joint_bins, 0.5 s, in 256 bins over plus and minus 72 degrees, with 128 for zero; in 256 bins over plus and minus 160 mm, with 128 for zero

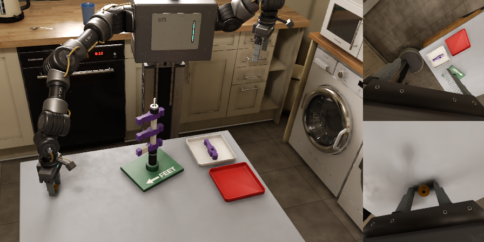R joints 86 37 -131 45 -54 27 -146, 601 -528 14, 0 1 -100, 96 -28 0, 50. L joints 153 37 -124 122 -72 45 -141, 401 279 428, 0 0 -100, 78 -63 0, 110. Torso joints 718. Camera 1638 -355 1050, -78 22 -58, 22 97 7

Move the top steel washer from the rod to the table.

139 132 129 141 121 124 128 116 128 128 128 128 128 128 128 255 128
